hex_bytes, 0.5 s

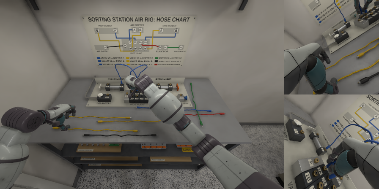R -73 566 638, 2 91 41, -61 -31 73, 0, tips 19 49 152, 35 71 156, 8 62 152. L -416 576 358, 0 100 5, -1 6 -100, 35, tips 23 -20 140, 23 -96 141, 9 -54 93. Base. Head 0 45. Camera 665, 0 71 71, 100 0 0

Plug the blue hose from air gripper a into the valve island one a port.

7E88288527F081380AFFF800800800800800800800800800800800800800800800B3E800800800800800800800800800800800800800800
